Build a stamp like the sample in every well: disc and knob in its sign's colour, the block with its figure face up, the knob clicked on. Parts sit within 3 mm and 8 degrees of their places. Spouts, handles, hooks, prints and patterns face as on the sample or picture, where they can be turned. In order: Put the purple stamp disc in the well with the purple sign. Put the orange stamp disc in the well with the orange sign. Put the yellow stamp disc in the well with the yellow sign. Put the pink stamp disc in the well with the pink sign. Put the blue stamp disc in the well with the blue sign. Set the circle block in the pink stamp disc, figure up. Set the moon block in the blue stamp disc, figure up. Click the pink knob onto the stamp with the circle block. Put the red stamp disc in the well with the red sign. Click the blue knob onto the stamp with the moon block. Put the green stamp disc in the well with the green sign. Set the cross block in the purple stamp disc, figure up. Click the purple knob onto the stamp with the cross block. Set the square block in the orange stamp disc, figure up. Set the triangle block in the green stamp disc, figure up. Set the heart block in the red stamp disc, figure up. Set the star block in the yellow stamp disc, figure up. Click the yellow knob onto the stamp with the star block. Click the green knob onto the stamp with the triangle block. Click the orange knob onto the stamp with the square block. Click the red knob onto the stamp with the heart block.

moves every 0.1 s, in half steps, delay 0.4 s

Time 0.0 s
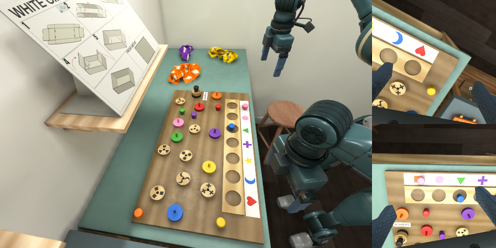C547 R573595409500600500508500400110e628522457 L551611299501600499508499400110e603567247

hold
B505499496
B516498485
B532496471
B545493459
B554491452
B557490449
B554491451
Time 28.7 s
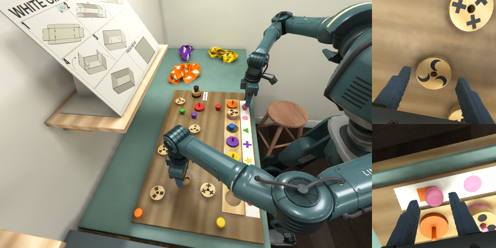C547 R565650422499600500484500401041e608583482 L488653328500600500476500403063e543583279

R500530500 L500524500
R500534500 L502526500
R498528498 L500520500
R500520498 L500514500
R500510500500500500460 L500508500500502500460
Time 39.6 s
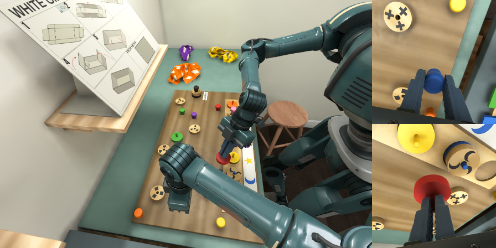C547 R523639338466591477556500417006e561587423 L491634298500600500484500401025e552575255

R509528454500494500500
R504524480500496502500
R500514496
hold
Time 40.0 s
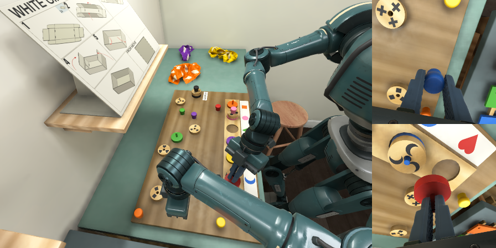C547 R527641317468591474563500422006e560588404 L490635296500600500484500401025e553576255

hold
hold
R498512500
R498522500
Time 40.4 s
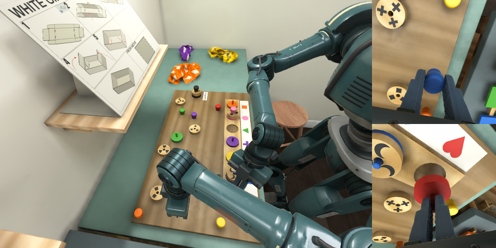C547 R528646311468591473565501424006e562591398 L490635296500600500484500401025e552575255

R498526500
R498522500
R500518500
R500514500
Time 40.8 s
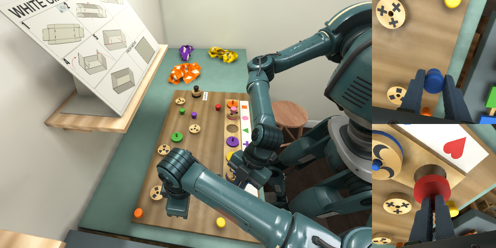C547 R528648311469591474565501424006e562591398 L490635296500600500484500401025e552575255

R500512500
R500508500
R500504500
hold
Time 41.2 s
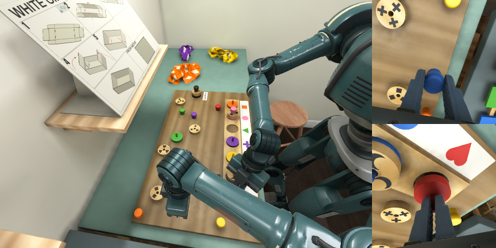C547 R528652311468591473566501424006e563593398 L490635296500600500484500401025e552575255

hold
hold
R500498500500500498514
hold
R500498500
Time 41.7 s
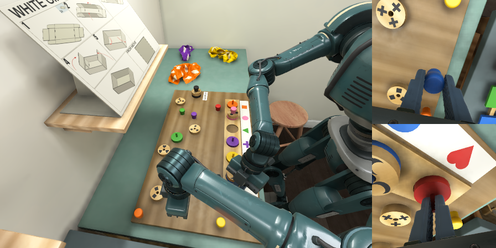C547 R528653311468591473565501424006e563594398 L490635296500600500484500401025e552575255

R500494500
R500478500
R496462506500502500503
R477458532500512500500
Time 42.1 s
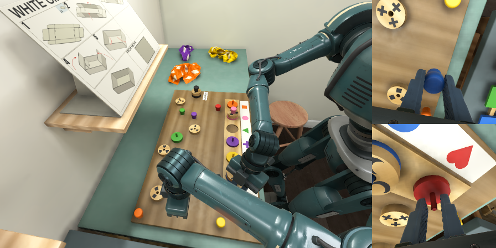C547 R528653311469591473565500424020e563594397 L490635296500600500484500401025e552575255

R457462561502522498500
R440478585504528496500
R434492593504530494500e495496550 L502500502
R432500595502530494500 L512500510
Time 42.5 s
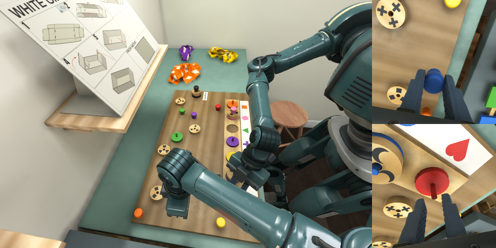C547 R527648312469591474564500424023e562592398 L490635296500600500484500401025e552575255

R432502595502530494500 L528498521
R432500595502530496500 L549498537
R432500595502530496500 L567500551
R432500593502530496500 L579502558
